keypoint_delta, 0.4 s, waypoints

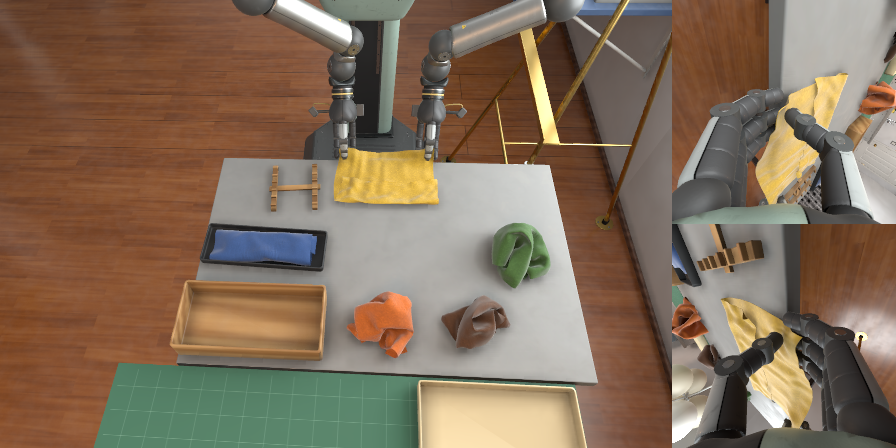R -14 1070 929, 1 74 -67, 4 67 74, 2, tips 0 -10 145, 23 8 147, 0 10 146, -23 10 146. L 218 1070 917, -7 74 -67, -5 -68 -74, 0, tips 0 10 145, 23 -10 146, 0 -8 147, -23 -9 146. Base. Camera 1870, -3 84 54, 100 4 0

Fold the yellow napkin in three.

R500501502500504504500498497t500508500i500492500m500493500r500494501 L500501502500503503500497496t500495500i500507500m500505500r500507500 B500499500
